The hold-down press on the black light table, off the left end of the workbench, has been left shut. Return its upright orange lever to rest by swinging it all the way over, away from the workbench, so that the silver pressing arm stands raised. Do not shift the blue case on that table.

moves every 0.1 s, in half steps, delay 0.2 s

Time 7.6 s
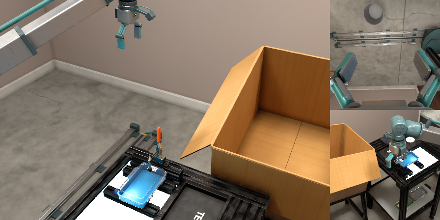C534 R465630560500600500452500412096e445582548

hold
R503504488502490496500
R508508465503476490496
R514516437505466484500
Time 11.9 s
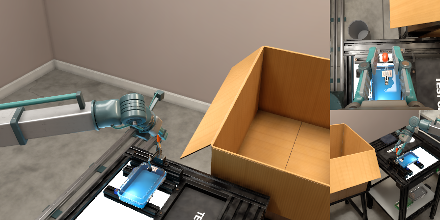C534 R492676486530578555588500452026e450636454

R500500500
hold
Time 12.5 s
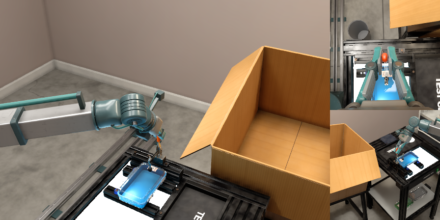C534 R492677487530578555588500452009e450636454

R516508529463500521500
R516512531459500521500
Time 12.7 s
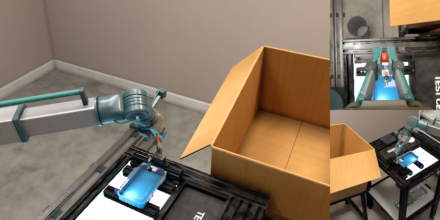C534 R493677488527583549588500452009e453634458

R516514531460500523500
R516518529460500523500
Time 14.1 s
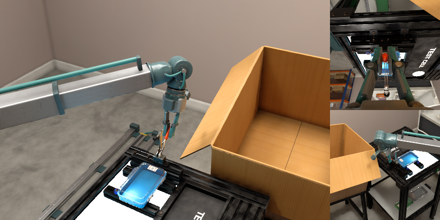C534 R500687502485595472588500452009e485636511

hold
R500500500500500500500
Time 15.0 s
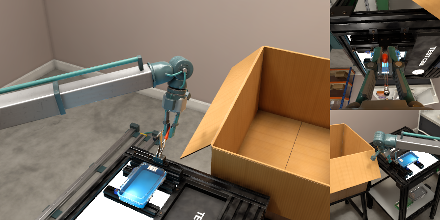C534 R500687502484594471588500452012e486636511

hold
hold
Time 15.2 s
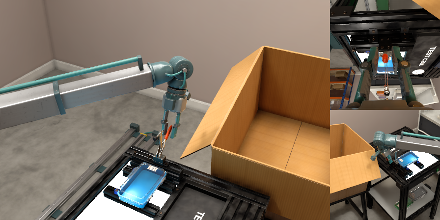C534 R500687502484594471588500452024e486636512

R502492504504500498540
R505468510510500495540
R507436514517500491540
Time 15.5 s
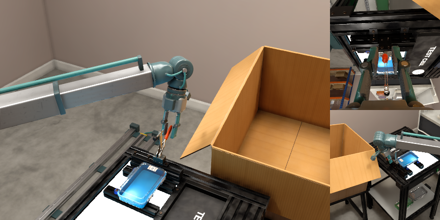C534 R501687502484594471588500452024e486636511

R507404516523500488540
R507388514527500486540
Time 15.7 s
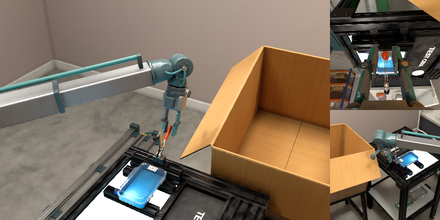C534 R501684503486596474588500452028e485634511

R505392510525500486540
R502416506519500489537
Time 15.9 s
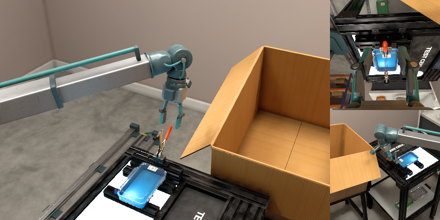C534 R502675505490598481588500452052e484626509

R502452504
R500482502
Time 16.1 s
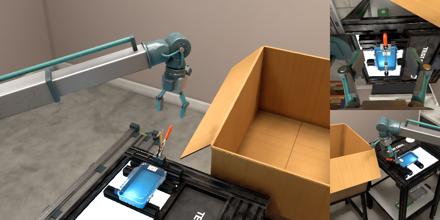C534 R502665505494599489588500452080e483616506

R502496500
hold
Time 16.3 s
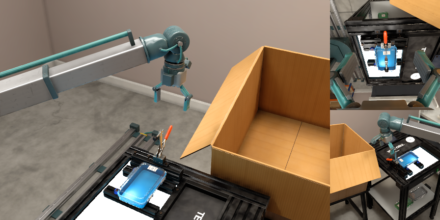C534 R502661506496600492588500452096e481611504

hold
hold
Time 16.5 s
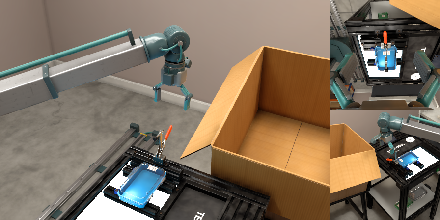C534 R502661506496600492588500452096e481610504

hold
hold
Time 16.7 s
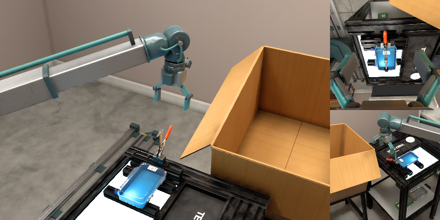C534 R502661506496600492588500452096e481610504

hold
hold
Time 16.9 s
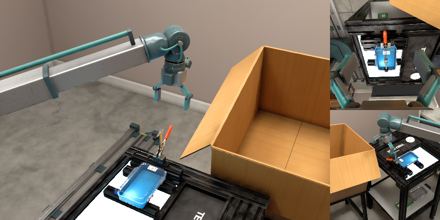C534 R502661506496600492588500452096e481610504

hold
hold
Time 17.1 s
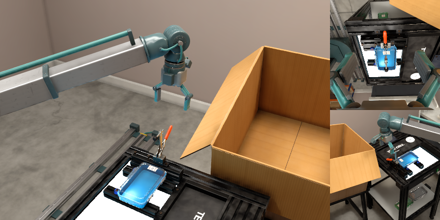C534 R502661506496600492588500452096e481610504

done
